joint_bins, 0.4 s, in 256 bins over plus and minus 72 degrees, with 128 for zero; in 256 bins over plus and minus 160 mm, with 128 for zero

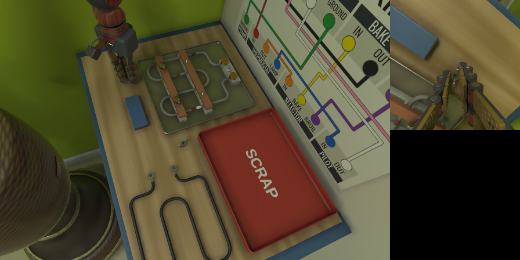R joints -25 9 39 103 -1 29 -18, 457 196 50, 1 0 -100, -68 73 -1, 13. Torso joints 258. Camera 473 -305 651, 19 41 -89, 95 -30 7

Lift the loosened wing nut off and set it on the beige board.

128 130 129 127 130 125 127 62 128
